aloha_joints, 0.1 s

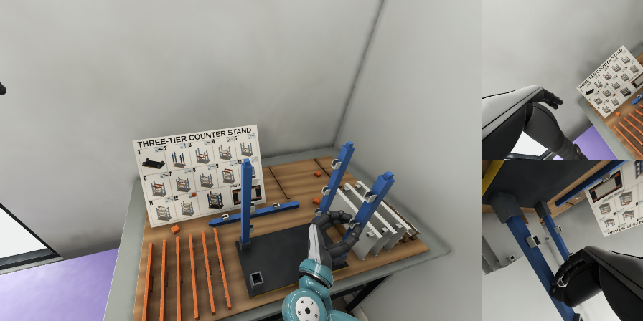R joints -6 29 -41 124 -87 -96 -24, 325 -350 1032, 6 -95 31, 99 2 -12, 14, tips 19 32 123, 23 61 124, 6 60 122. L joints 115 45 -55 108 86 -115 59, 418 221 1355, 0 0 -100, -100 0 0, 96, tips 15 12 123, 21 -106 124, 4 -106 125. Torso joints 368. Base. Head -16 38. Camera 131 -24 1437, 76 -22 -61, -27 -96 0
[2.009, 0.786, -0.962, 1.891, 1.493, -2.010, 1.026, 1.00, 0.015, 0.012, 0.123, 0.021, -0.106, 0.124, 0.004, -0.106, 0.125, -0.098, 0.501, -0.718, 2.160, -1.526, -1.682, -0.422, 0.14, 0.019, 0.032, 0.123, 0.023, 0.061, 0.124, 0.006, 0.060, 0.122, 0.368, 0.000, 0.000, 0.000, -0.278, 0.662]

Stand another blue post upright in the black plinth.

[2.009, 0.785, -0.962, 1.890, 1.492, -2.010, 1.026, 1.00, 0.015, 0.012, 0.123, 0.021, -0.106, 0.124, 0.004, -0.106, 0.125, -0.098, 0.501, -0.717, 2.160, -1.525, -1.682, -0.422, 0.26, 0.018, 0.024, 0.123, 0.023, 0.069, 0.125, 0.006, 0.067, 0.123, 0.368, 0.000, 0.000, 0.000, -0.277, 0.662]
